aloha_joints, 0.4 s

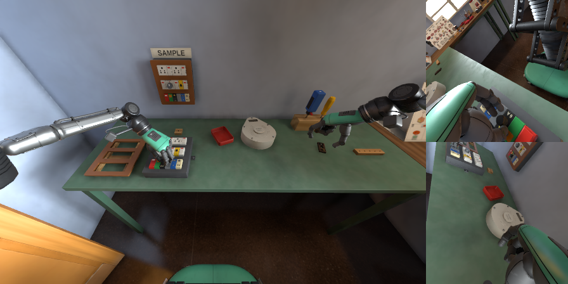R joints 118 72 -124 78 130 -57 -59, 524 -416 168, -2 -1 -100, 64 77 -3, 43, tips 15 7 119, 15 86 119, 6 44 74, -10 40 66, -22 39 59. L joints 85 44 -96 68 126 -77 -98, 507 210 71, -1 1 -100, 40 92 0, 23, tips 15 -27 125, 24 -66 126, 6 -65 125, -10 -40 62, -21 -40 57. Torso joints 261. Base. Head 0 38. Camera 132 0 539, 72 0 -69, 0 -100 0
[1.491, 0.774, -1.682, 1.193, 2.198, -1.350, -1.710, 0.24, 0.015, -0.027, 0.125, 0.024, -0.066, 0.126, 0.006, -0.065, 0.125, -0.010, -0.040, 0.062, -0.021, -0.040, 0.057, 2.056, 1.262, -2.167, 1.367, 2.275, -0.996, -1.037, 0.44, 0.015, 0.007, 0.119, 0.015, 0.086, 0.119, 0.006, 0.044, 0.074, -0.010, 0.040, 0.066, -0.022, 0.039, 0.059, 0.261, 0.000, 0.000, 0.000, 0.001, 0.661]

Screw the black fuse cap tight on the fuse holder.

[1.601, 1.055, -1.850, 1.638, 1.995, -0.721, -0.809, 0.24, 0.015, -0.028, 0.124, 0.024, -0.066, 0.126, 0.006, -0.065, 0.125, -0.010, -0.040, 0.065, -0.021, -0.040, 0.060, 2.060, 1.263, -2.166, 1.366, 2.274, -1.000, -1.036, 0.44, 0.015, 0.007, 0.119, 0.015, 0.086, 0.119, 0.006, 0.044, 0.074, -0.010, 0.040, 0.066, -0.022, 0.039, 0.059, 0.260, 0.000, 0.000, 0.000, 0.000, 0.661]
